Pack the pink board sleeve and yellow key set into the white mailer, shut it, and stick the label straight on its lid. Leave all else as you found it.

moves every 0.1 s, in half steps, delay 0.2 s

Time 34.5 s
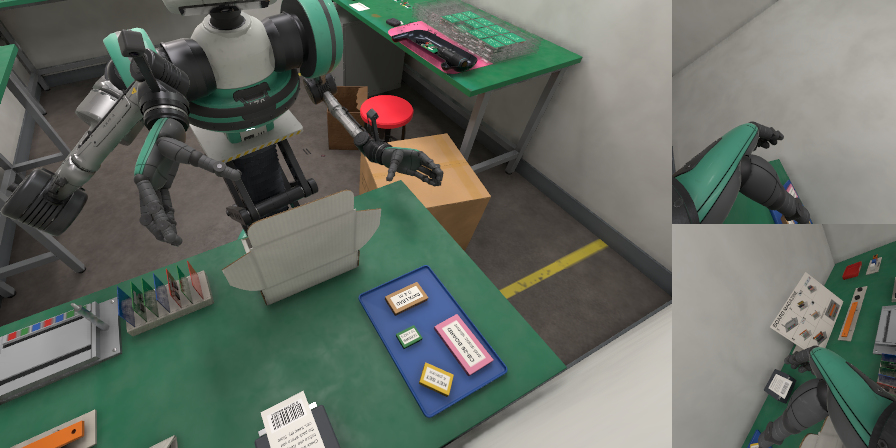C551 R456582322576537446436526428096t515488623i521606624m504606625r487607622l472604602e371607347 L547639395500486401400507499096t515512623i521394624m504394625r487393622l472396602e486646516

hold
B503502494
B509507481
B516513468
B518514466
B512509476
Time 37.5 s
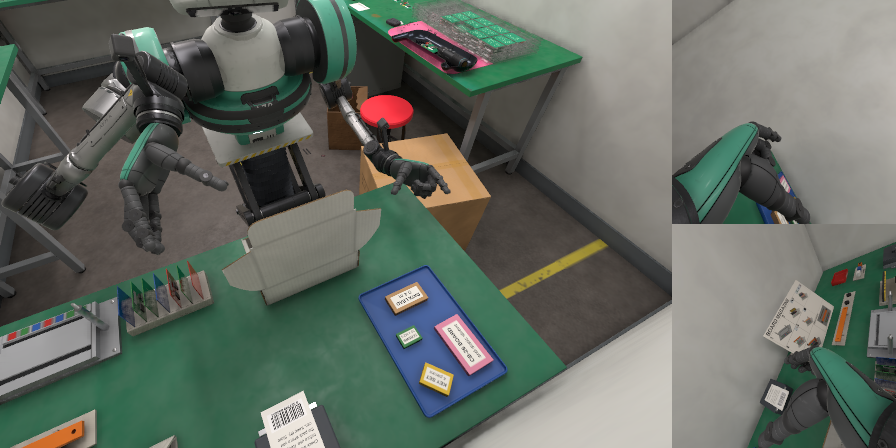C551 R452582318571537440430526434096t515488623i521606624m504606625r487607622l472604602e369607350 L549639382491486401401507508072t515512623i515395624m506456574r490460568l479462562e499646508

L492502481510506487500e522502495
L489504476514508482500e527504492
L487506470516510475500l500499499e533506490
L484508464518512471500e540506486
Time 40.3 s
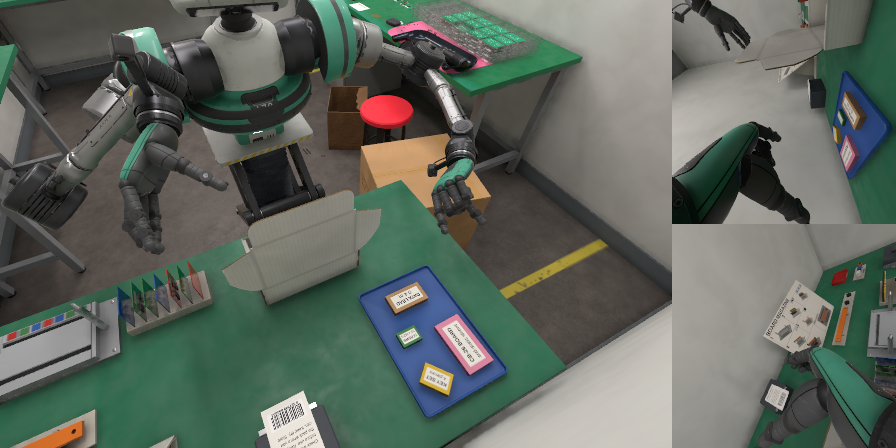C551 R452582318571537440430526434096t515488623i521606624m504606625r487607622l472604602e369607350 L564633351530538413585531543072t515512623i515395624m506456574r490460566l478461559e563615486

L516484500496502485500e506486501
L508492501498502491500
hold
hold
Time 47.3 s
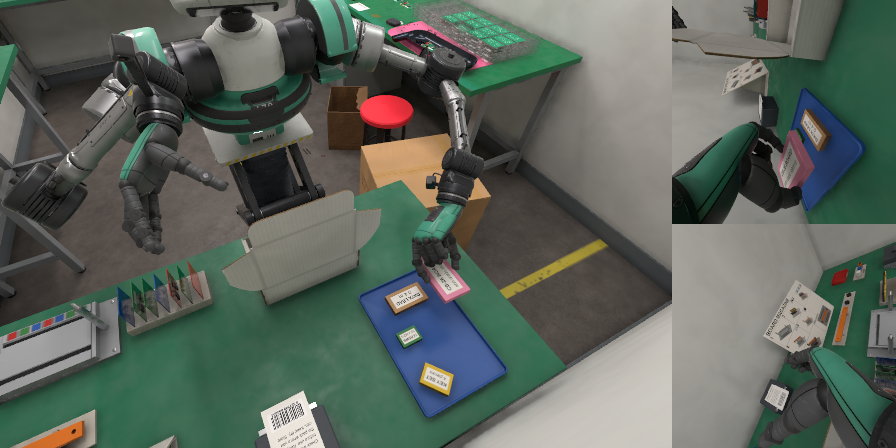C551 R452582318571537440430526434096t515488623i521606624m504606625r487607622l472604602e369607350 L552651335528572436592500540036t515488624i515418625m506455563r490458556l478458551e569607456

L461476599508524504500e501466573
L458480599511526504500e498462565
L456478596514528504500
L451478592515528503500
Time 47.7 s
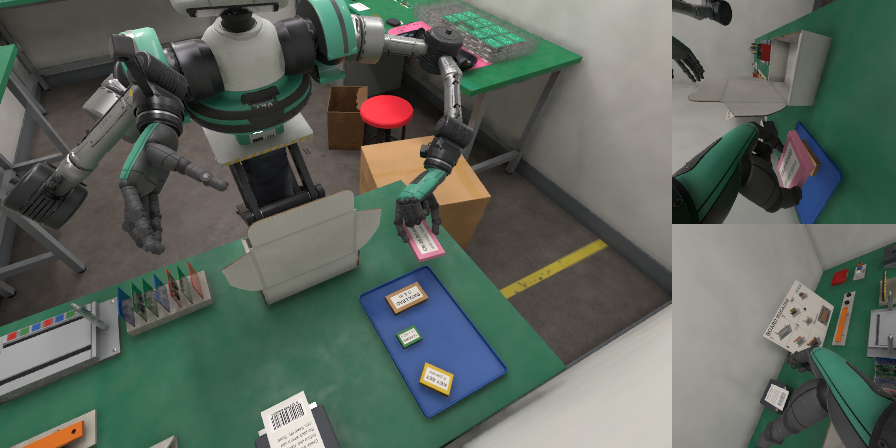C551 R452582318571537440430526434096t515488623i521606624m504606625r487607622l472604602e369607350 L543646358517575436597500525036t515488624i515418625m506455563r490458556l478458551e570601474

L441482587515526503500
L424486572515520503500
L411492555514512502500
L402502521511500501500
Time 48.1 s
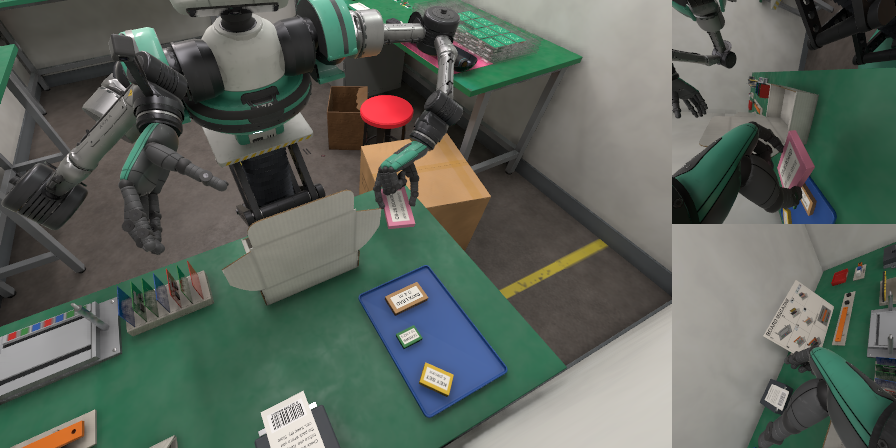C551 R452582318571537440430526434096t515488623i521606624m504606625r487607622l472604602e369607350 L532642378504581442600500507036t515488624i515418625m506455563r490458556l478458551e569593485

L397510489508488501500
L399516462506478501500
L405518445501472502500
L409522436498470501500e496564388
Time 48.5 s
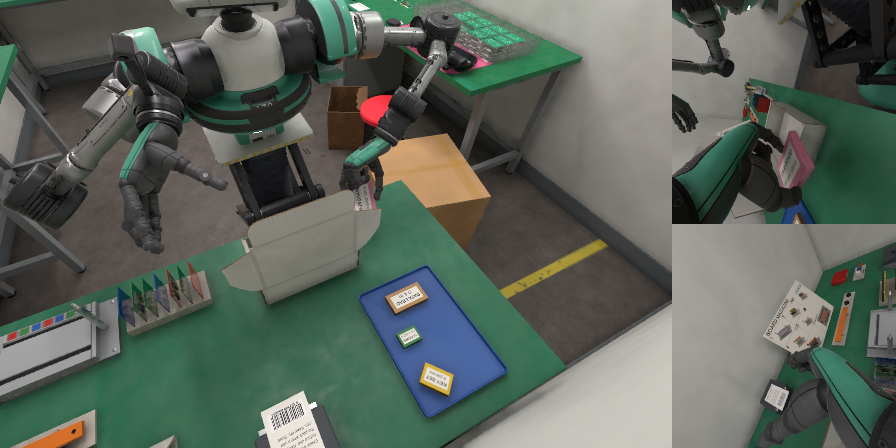C551 R451582318571537440430526434096t515488623i521606624m504606625r487607622l472604602e369607350 L512643380506585448599499511036t515488624i515418625m506455563r490458556l478458551e570595482

L412528437497470500500
L421542442497474500500t500485499r500499499
L434560452497480500500
L458578469499488498500
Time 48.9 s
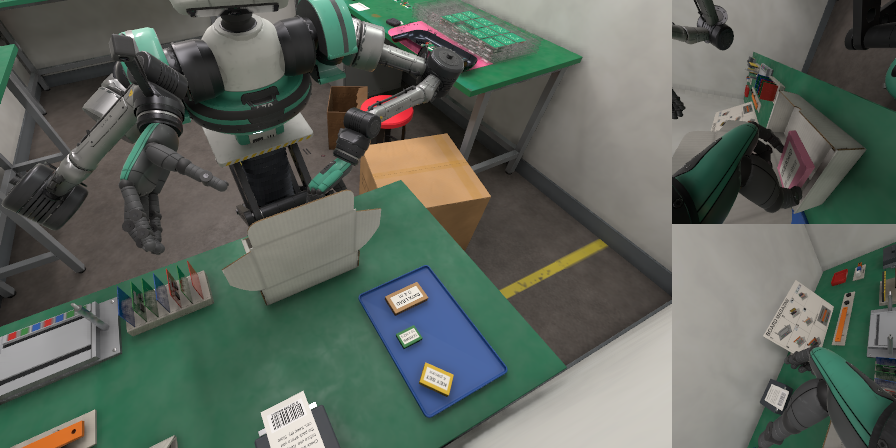C551 R452582318571537440430526434096t515488623i521606624m504606625r487607622l472604602e369607350 L493648367517585450595500532036t515488624i515418625m506455563r490458556l478458551e569609460

L480588488
L496576498t500486498i501514499
L501556502t500488498i501512499
L501532502t500495500i500505500
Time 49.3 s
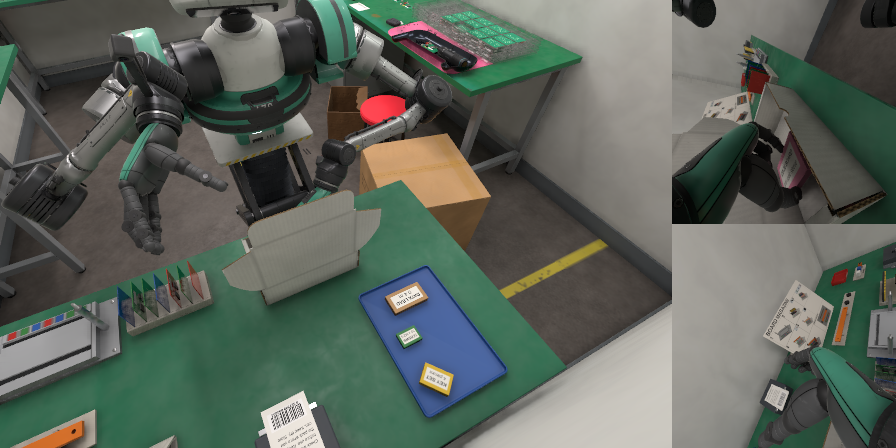C551 R452582318571537440430526434096t515488623i521606624m504606625r487607622l472604602e369607350 L486664362521585452592500539036t515488625i515418625m506455563r490457556l478458551e562622449

L500516500t500501500i501500500
Li500499500
Lt501501500i500498500
Lt501502500i500497500
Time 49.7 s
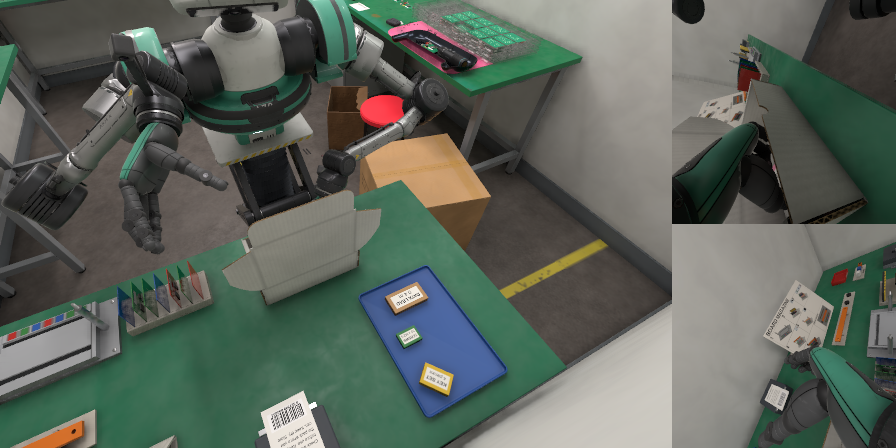C551 R452582318571537440430526434096t515488623i521606624m504606625r487607622l472604602e369607350 L486670362521585451592500539039t514490624i515417625m506455563r490457556l478458551e561624451

Lt501504500i500495500m500500501r500500501
Lt501508500i501492500m500501505r500501502l500500503
Lt501509500i501492500m500500506r500502506l501502505
Li501494500m500500506r500501504l501502506
Lt501504500i501496500m500500506r500502506l501501503
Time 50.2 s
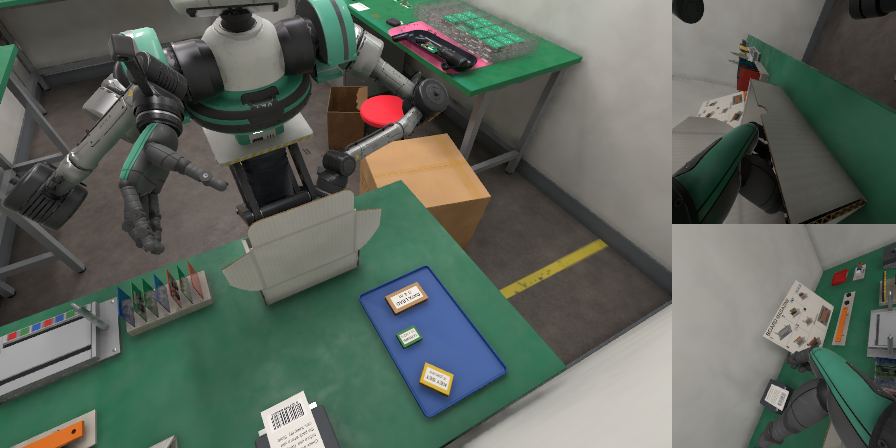C551 R452582318571537440430526434096t515488623i521606624m504606625r487607622l472604602e369607350 L486670362521585451592500539047t514495625i515411625m506456566r490457557l478458553e560625451

L500482500t501501500m500501505r500501505l500500502
L503452500t500495501i500506501l500501502
L517424499t500488501i500514501m500500498r500500499l501501500
L537412502497500500500t500484500i500518500m500500497r500500497l501500498
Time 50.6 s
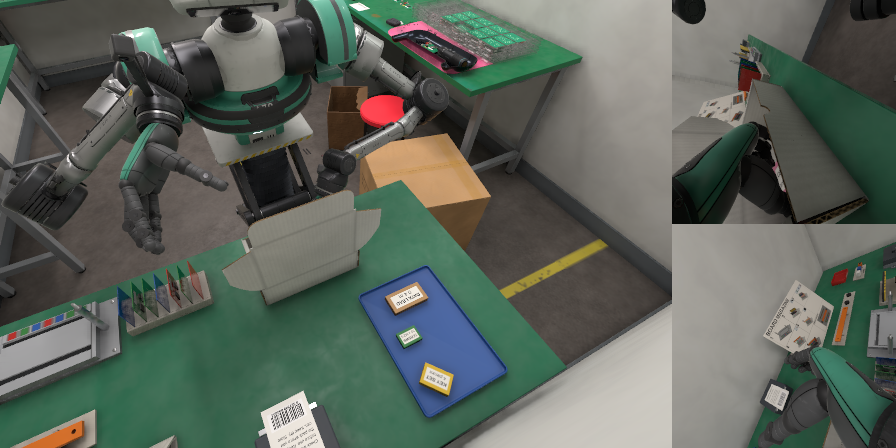C551 R452582318571537440430526434096t515488623i521606624m504606625r487607622l472604602e369607350 L486668362521585451592500539054t516500625i516406625m506456573r490460564l478460557e561624451

L563422509494504499500t500503499i500498499m500500501r500500501l500500502
L589446522493508498500t500507499i500490499l500500502
L604466532489512496500r500500502
L608478537486514496500r500500501l500500501
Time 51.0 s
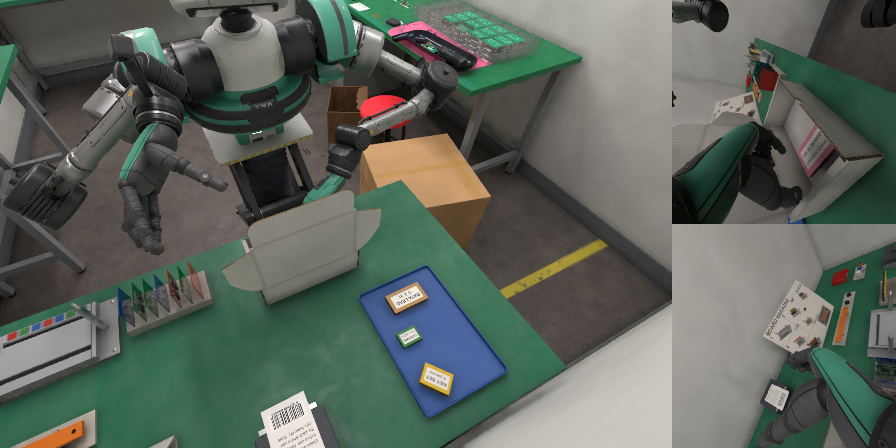C551 R452582318571537440430526434096t515488623i521606624m504606625r487607622l472604602e369607350 L496652363520583448593500537039t515491625i515417626m506457573r490460564l479461558e566615454

L610484533486512496500
L612488529488510497500
L611492509488504497500
L610496482489496496500
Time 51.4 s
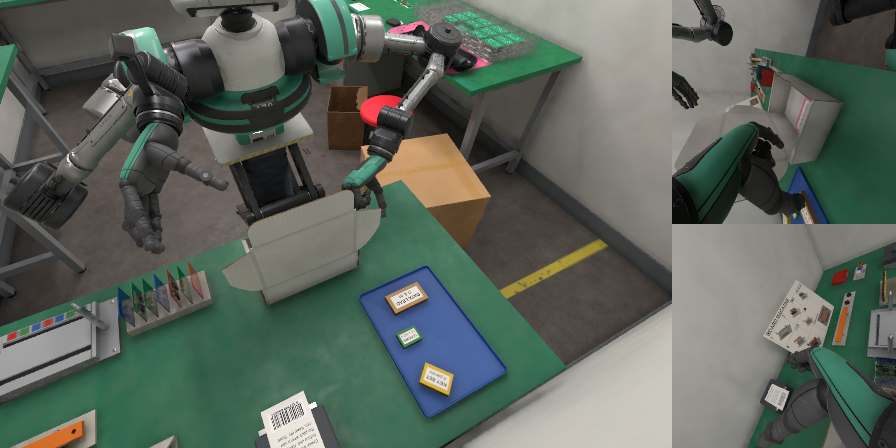C551 R452582318571537440430526434096t515488623i521606624m504606625r487607622l472604602e369607350 L518647370517578439596500528049t515497624i515410625m506457574r490460566l478461560e570600476

L593502450492486496500
L572508423496478498500t500499500i500502500e509526450
L549514403499472498500t500497500i500505500e509536421
L532514391500468500500t500492500i500509500m500500498r500500499l501500499
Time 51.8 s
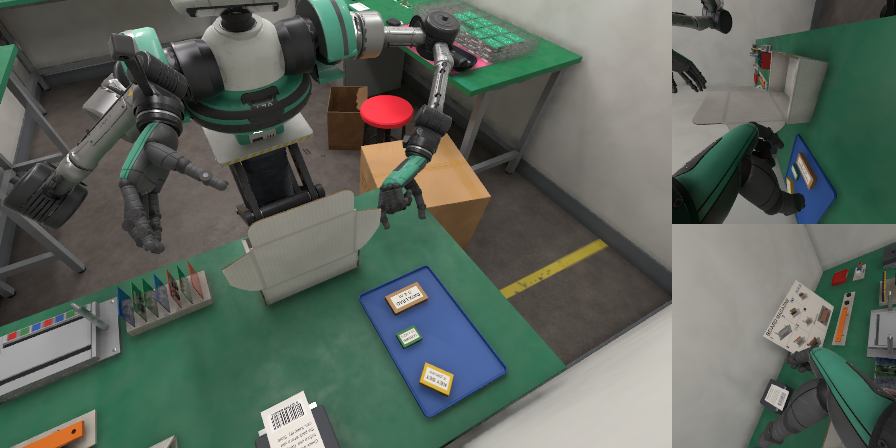C551 R452582318571537440430526434096t515488623i521606624m504606625r487607622l472604602e369607350 L539647364522573435595500532049t515497624i515410625m506457574r490460566l478461560e569596483

L516516388503464500500t500498500i500503500m501500500r499500500l501500500
L509516386503464500500i500498500m500500501
L505514384501464502500r500500501
L503516384501464502500
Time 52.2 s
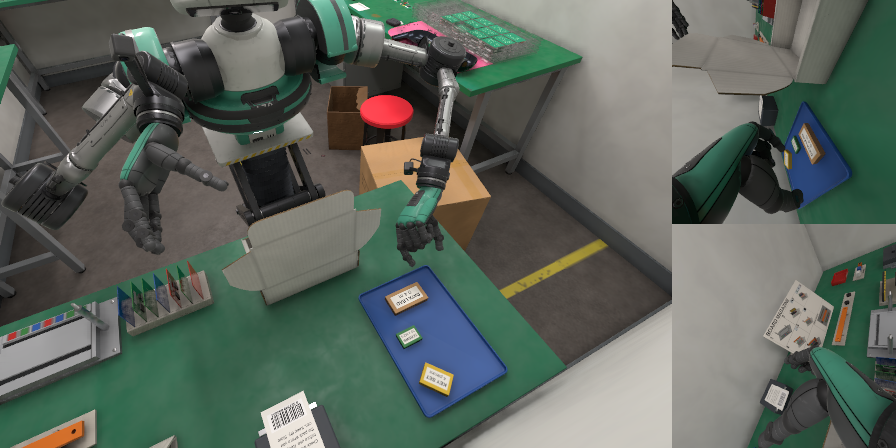C551 R452582318571537440430526434096t515488623i521606624m504606625r487607622l472604602e369607350 L545650345534574442586500550040t515492624i515417625m506457573r490460565l479461559e570604465

L498516382500464500500
L494514383500464500500
L491514382499466498500
L488514382499466498500
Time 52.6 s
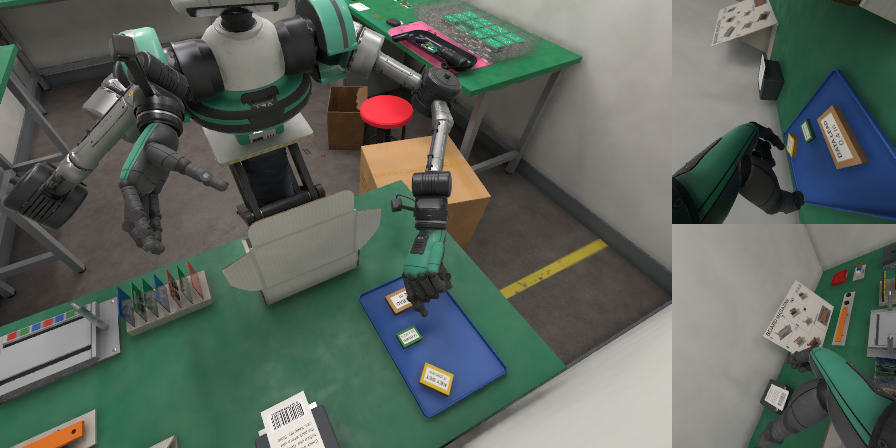C551 R452582318571537440430526434096t515488623i521606624m504606625r487607622l472604602e369607350 L547654318548576455568500573044t515494624i515413625m506457575r490460566l479461560e564612441

L485512390499468498500
L483508404496472498500
L485504436496480498500
L489500470
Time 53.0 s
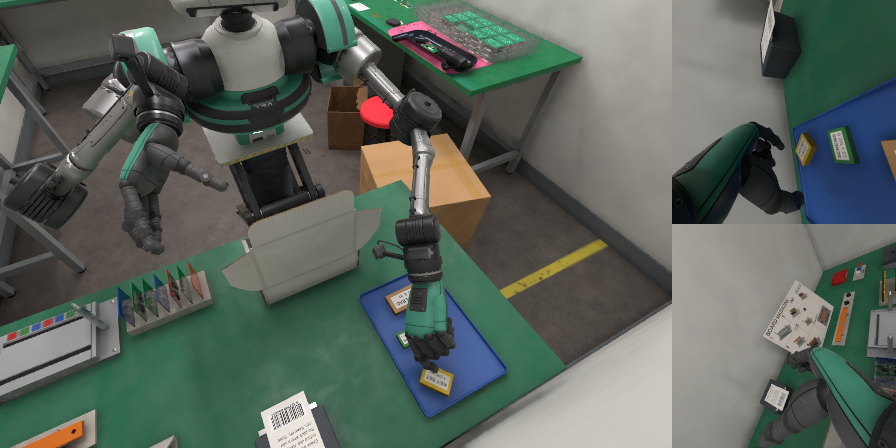C551 R452582318571537440430526434096t515488623i521606624m504606625r487607622l472604602e369607350 L546658295556576468550499587044t515494624i515413625m506457575r490460566l479461560e547615416

hold
hold
hold
hold
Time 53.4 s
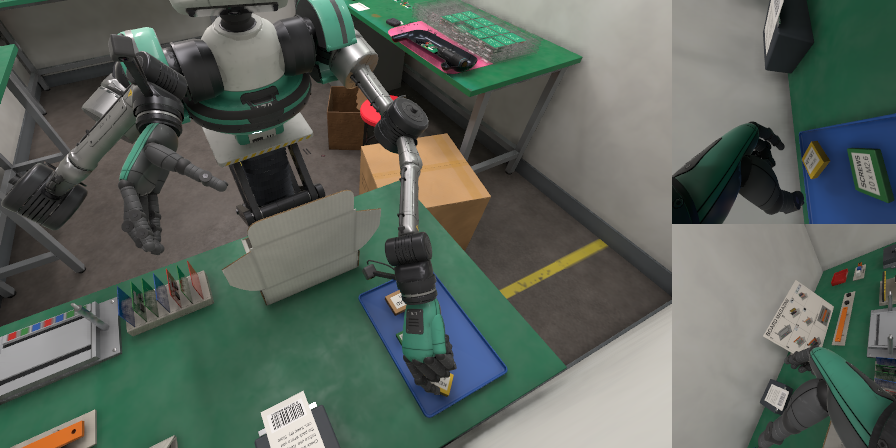C551 R451582318571537440430526434096t515488623i521606624m504606625r487607622l472604602e369607350 L544658289559576471544500590044t515494624i515413625m506457575r490460566l479461560e538613408

hold
hold
L500498500
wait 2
L497502500t500499500i500502500
L496520498t500498500i500504500
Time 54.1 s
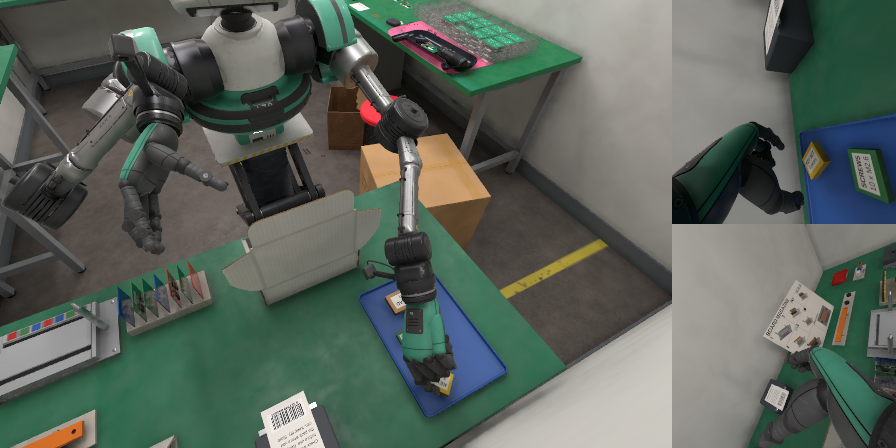C551 R452582318571537440430526434096t515488623i521606624m504606625r487607622l472604602e369607350 L544658289559575471544500590044t515494624i515413625m506457575r490460566l479461560e538613408

L498538497t500493500i500508500m500500498r500500498l500500499
L498540497t500499500i500502500m500500499r500500499l500501500
L499532498t500494500i500506500m500500499l500500499
L500524500t500499500i500500501m500500501r500500501l500500501
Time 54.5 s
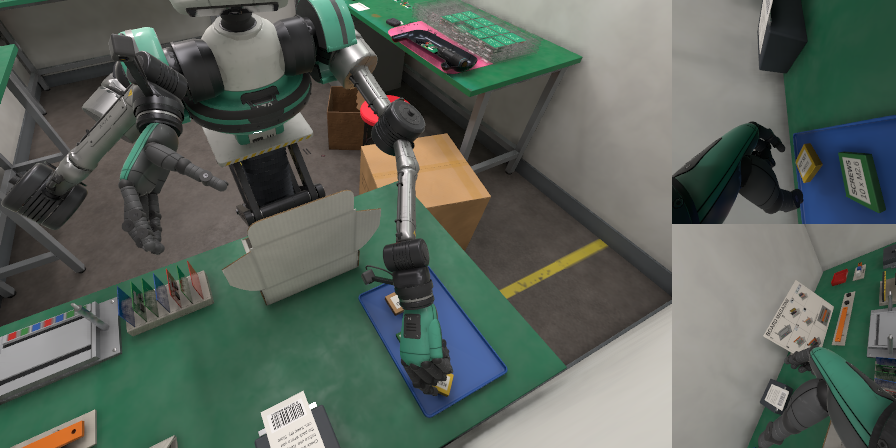C551 R452582318571537440430526434096t515488623i521606624m504606625r487607622l472604602e369607350 L544663289559576471544500590038t515490624i515419625m506456574r490460565l479461559e536614407

L500520500t500498500i500503500l500499500
L498516501t500493499i500508499m500500499r500500499l500500499
L501514502t500496500i500504500m500500501r500500501l501500500
L500510500t500496500m500500501r500500501
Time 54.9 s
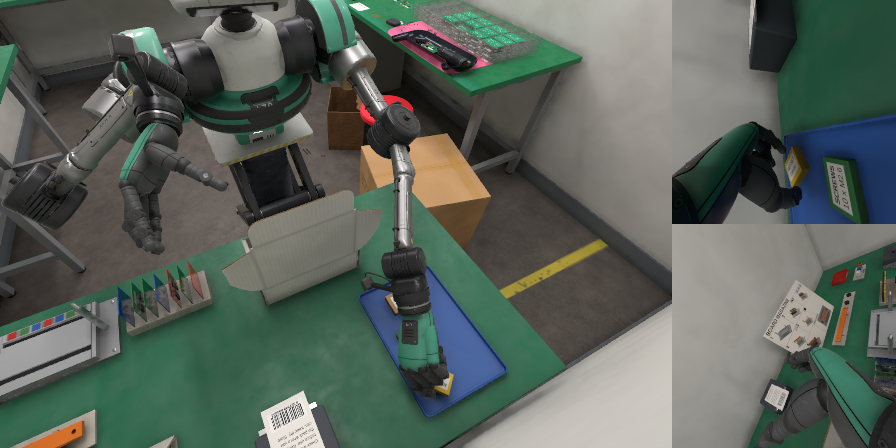C551 R452582318571537440430526434096t515488623i521606624m504606625r487607622l472604602e369607350 L543668289559575471544500590034t515488624i515421625m506457574r490460566l479461559e534616407

Lt500497500i500503500m500500501r500500501
L500502500t500492499i500509499m500500497r500500498l500500498
Lt500499500i500499500m500500499r500500499l499500500
Li500499500m500500501
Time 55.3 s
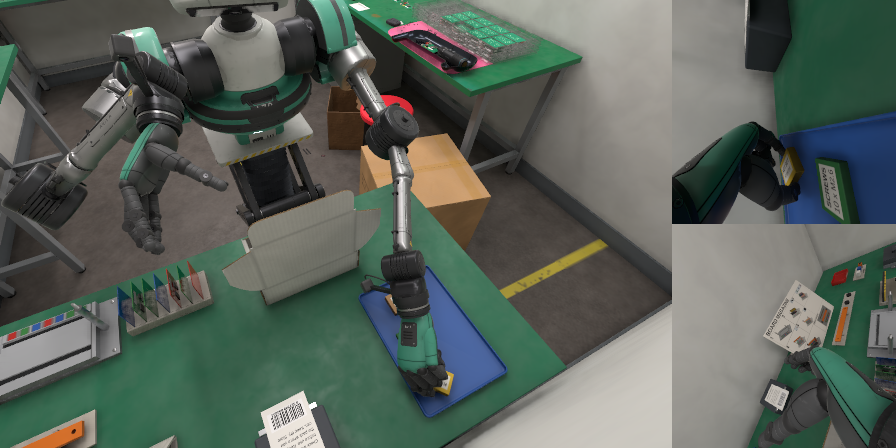C551 R452582318571537440430526434096t515488623i521606624m504606625r487607622l472604602e369607350 L543670289559575471544500590026t515482624i515426625m506457574r490460566l479461560e533617406

Lt500496500i500505499m500500501
Lt501490499i501512498m500500497r500499498l501499498
Lt501486497i502514497r500500497
L500496500m500500497l501499497
L500494500t501486497i501514497m500500497r500500497l501500498
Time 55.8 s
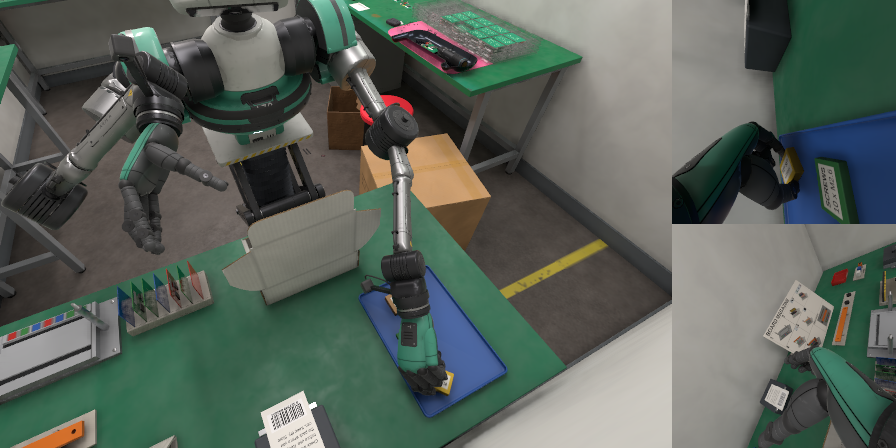C551 R452582318571537440430526434096t515488623i521606624m504606625r487607622l472604602e369607350 L543670289559575471544500590022t515480624i515429625m506457573r490460565l478461559e532617406

L498484501m500500497r500500497l500500498
L500472503m500500497l500500498e517486502
L500456500m500500497r500500497l500500498e520482502
L500448500e518482501
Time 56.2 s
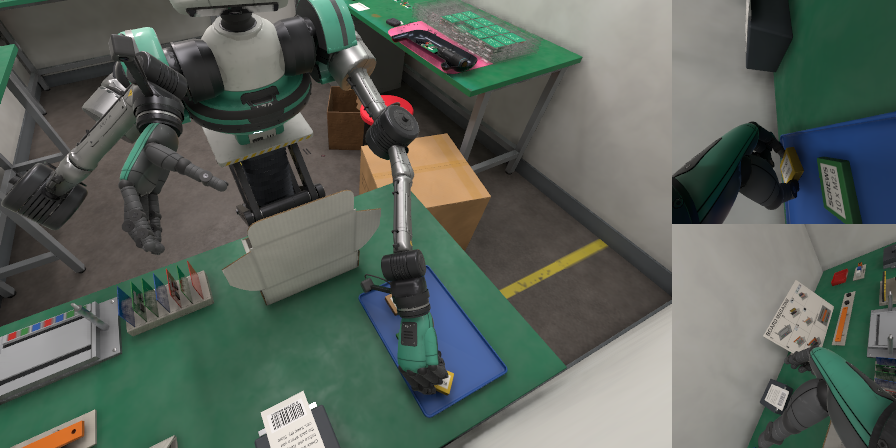C551 R452582318571537440430526434096t515488623i521606624m504606625r487607622l472604602e369607350 L543669289559575471544500590021t515479624i515429625m506457569r490460561l479460556e533617407

L498454501m500500497r500499497l500499498
hold
L500492500
Lm500499499r499499499l500499498
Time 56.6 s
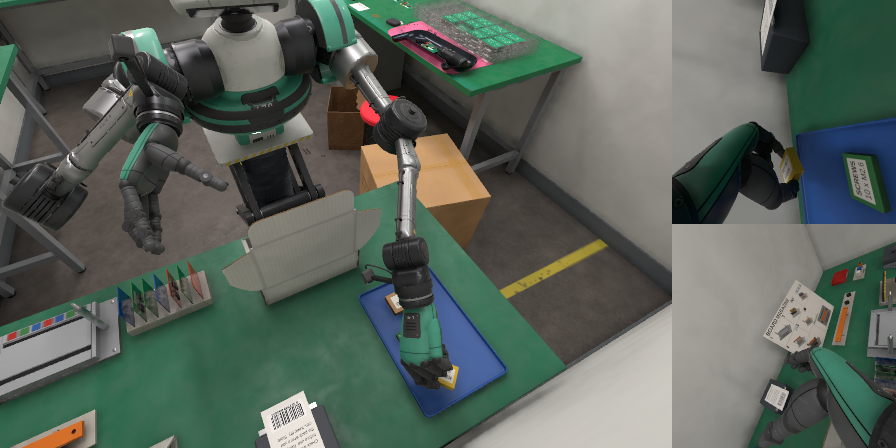C551 R452582318571537440430526434096t515488623i521606624m504606625r487607622l472604602e369607350 L543661289559575471544500590021t515479624i515429625m506457566r491460559l479460554e537613407

hold
hold
Lt500486497m500499499r500498499
L501500502
hold
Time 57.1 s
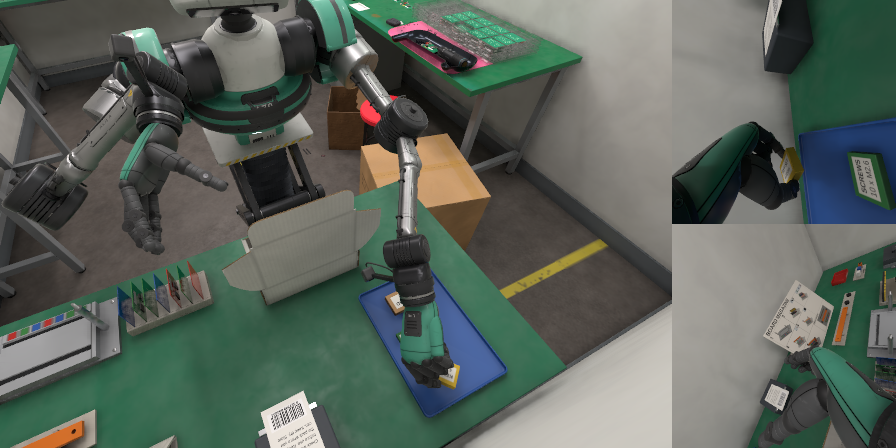C551 R452582318571537440430526434096t515488623i521606624m504606625r487607622l472604602e369607350 L543659289559575471544500590022t515479624i515429625m506456563r490458556l478458551e537613407

hold
hold
L515496544500514500500
L529492589500526500500
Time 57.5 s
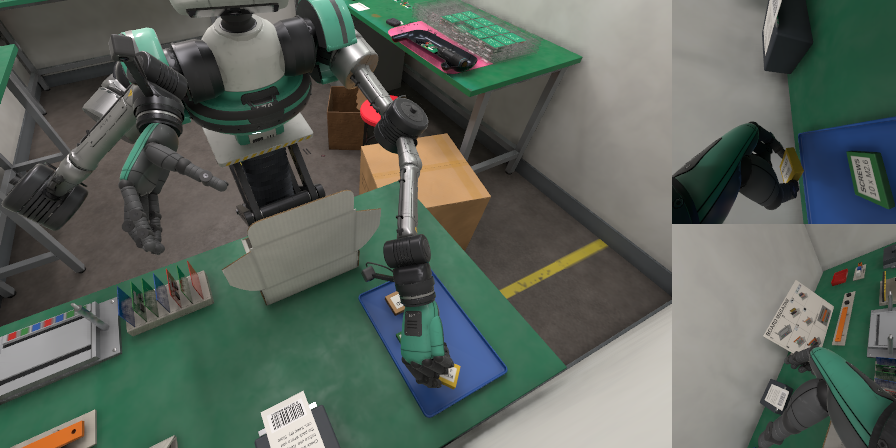C551 R452582318571537440430526434096t515488623i521606624m504606625r487607622l472604602e369607350 L544659289559575471544500590022t515479624i515429625m506455563r490457556l478458551e537613407

L536490617500534500500
L524486618500536500500
L514486619502536499500
L505488616502536499500e563470616
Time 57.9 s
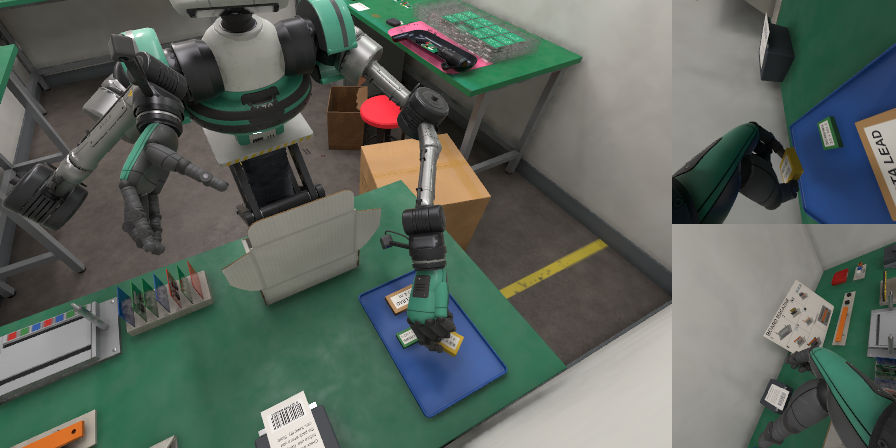C551 R452582318571537440430526434096t515488623i521606624m504606625r487607622l472604602e369607350 L549657306553575460560501580022t515479624i515429625m506455562r490457556l478458551e553615423

L496488615501536502500
L492486616501536502500
L483484615501534502500
L477484613501534502500
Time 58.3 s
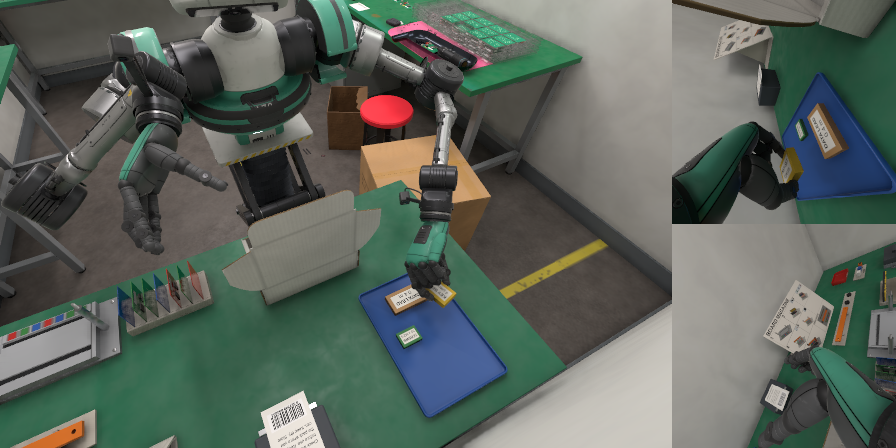C551 R451582318571537440430526434096t515488623i521606624m504606625r487607622l472604602e369607350 L549654329541574447578500562022t515479624i515429625m506455562r490457556l478458551e566611447

L470484610503534500500
L464484607502536499500
L455486601500536500500
L445486595501534502500
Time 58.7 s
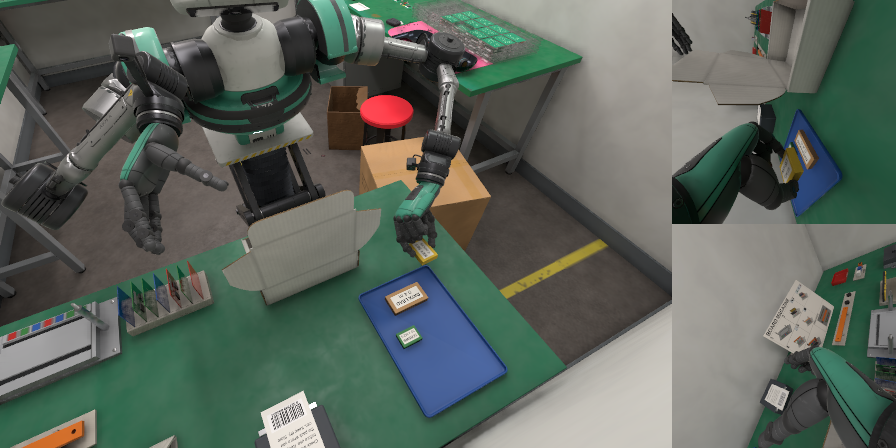C551 R452582318571537440430526434096t515488623i521606624m504606625r487607622l472604602e369607350 L543651352528574439591500541022t515479624i515429625m506455562r490457556l478458551e570603469

L429490581503532500500
L413494564503530500500
L399500531501524502500
L392504501501518502500
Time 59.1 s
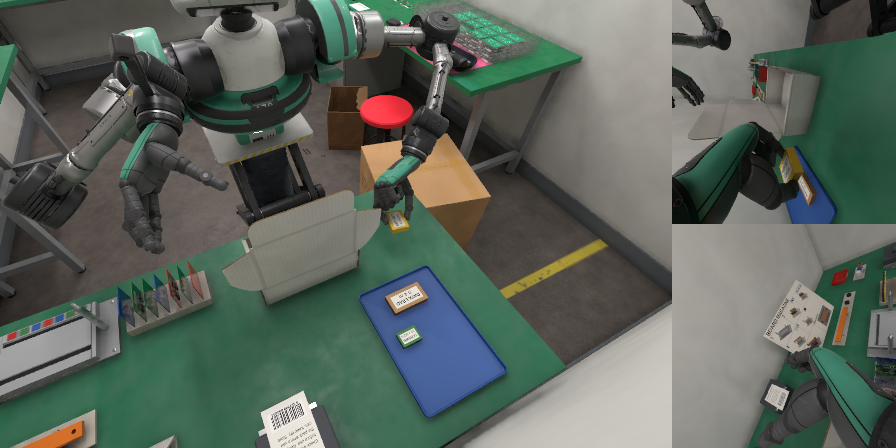C551 R452582318571537440430526434096t515488623i521606624m504606625r487607622l472604602e369607350 L530648371513574434598500519022t515479624i515429625m506455562r490457556l478458551e569596484

L392510473e509544427
L397512456503504500500
L400512447
L401512445
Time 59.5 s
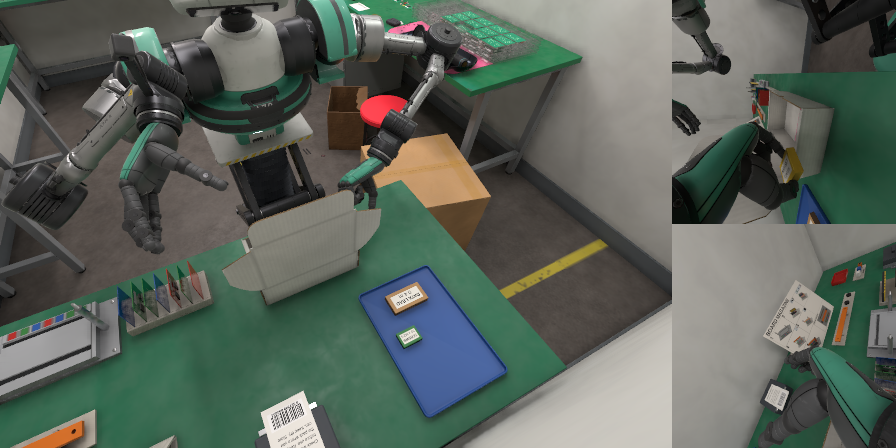C551 R452582318571537440430526434096t515488623i521606624m504606625r487607622l472604602e369607350 L508649370506575434600500509022t515479624i515429625m506455562r490457556l478458551e570600477

L401516445500498500500
L401520448
L402526450
L406536455
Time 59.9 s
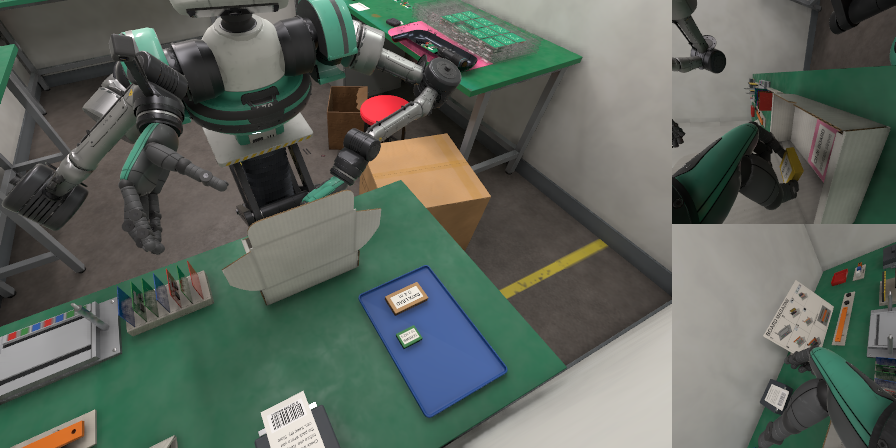C551 R452582318571537440430526434096t515488623i521606624m504606625r487607622l472604602e369607350 L488652358506575435600500509022t515479624i515429625m506455562r490457556l478458551e567613454

L424554465500500500500
L446568476
L473564488
L489548496t500490498i502510498
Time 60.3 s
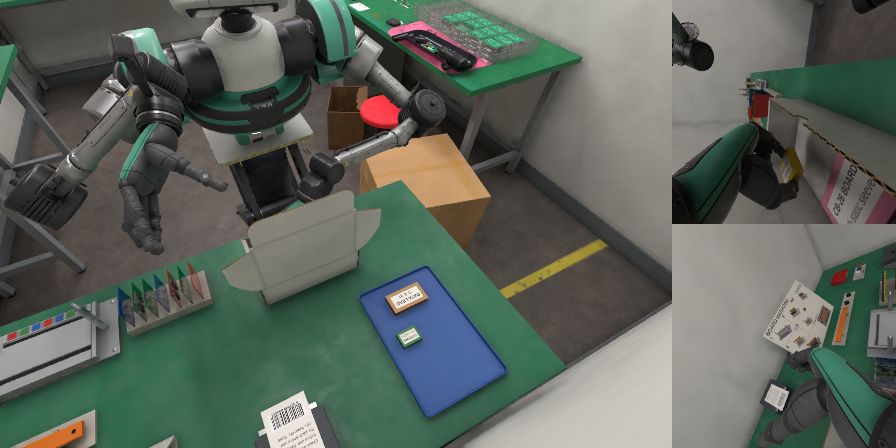C551 R451582318571537440430526434096t515488623i521606624m504606625r487607622l472604602e369607350 L470661349507576435600500510022t515479624i515429625m506455562r490457556l478458551e556625437

L500528500t500497500i501504500
L501514502t500501500i500499500
L501506502t500501500
Lt501502500i500498500
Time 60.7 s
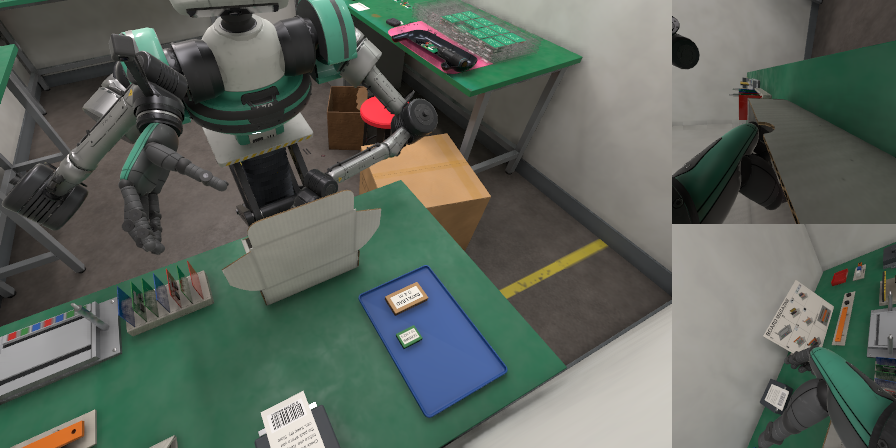C551 R452582318571537440430526434096t515488623i521606624m504606625r487607622l472604602e369607350 L467669348506575434600500510023t514480624i515429625m506455562r490457556l478458551e552630436

Lt501502500i500498500
Lt501506500i500493500m500501502r500501501l500501501
Lt500507500i500491500m500501506r500501502
Lt501507500i501492500r500502506l501502505
L500498500t501505500i501494500m500500506r500501504l500501504
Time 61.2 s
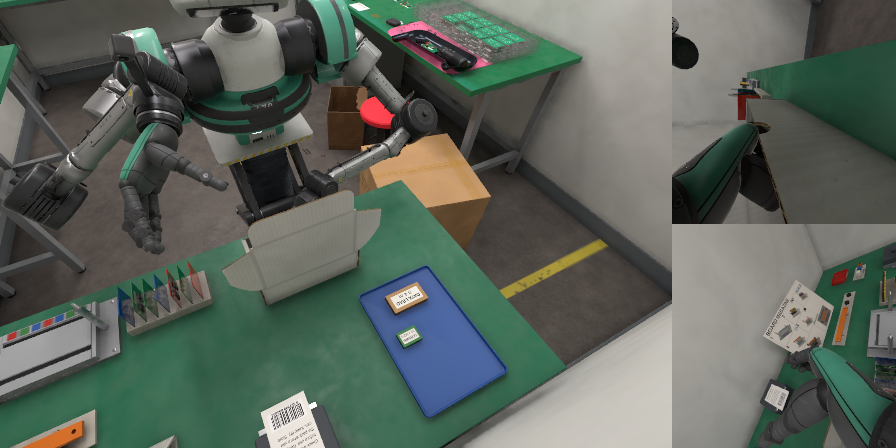C551 R452582318571537440430526434096t515488623i521606624m504606625r487607622l472604602e369607350 L467670348506575434600500510029t514484624i515424625m506456564r490457556l478459551e552630436

L500482500t501501500m500500506r500501507l501501506
L498460501500498500500r500501505
L499432506500494500500t500498500i500502500m500500503l501501504
L502412509500490500500i500503500
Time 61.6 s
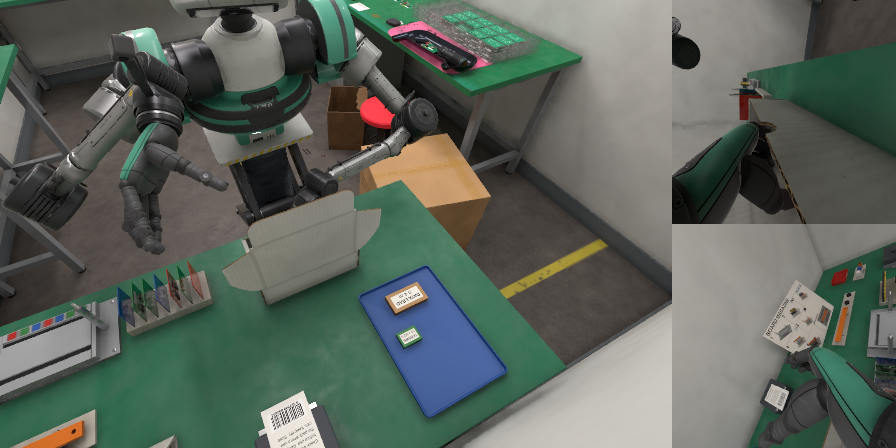C551 R452582318571537440430526434096t515488623i521606624m504606625r487607622l472604602e369607350 L468668348506575434600500510038t515489624i515416625m506456572r490459563l479460557e552629436

L503402513500486500500m500500501r500500501
L502402519502480499500
L503408523502474499500
L503416526500470500500
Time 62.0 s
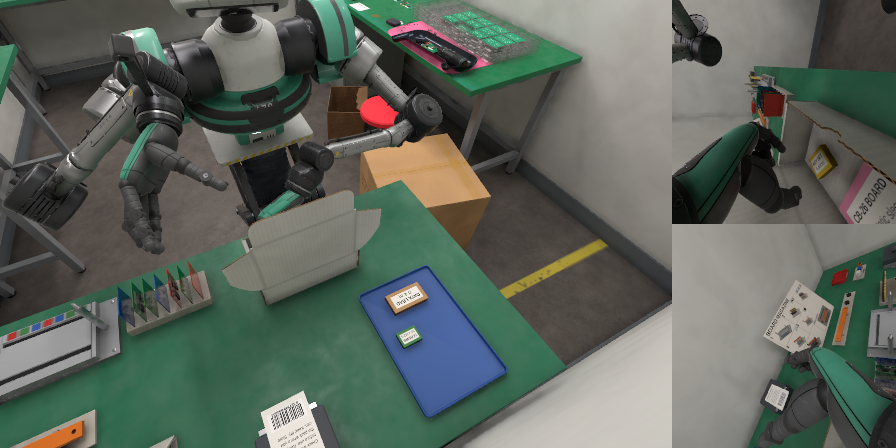C551 R452582318571537440430526434096t515488623i521606624m504606625r487607622l472604602e369607350 L468652350510575435599500516035t515487624i516419625m506456574r490460566l479461560e553626434

L502444519499476498500
L502476509
L501496502500498500500
hold
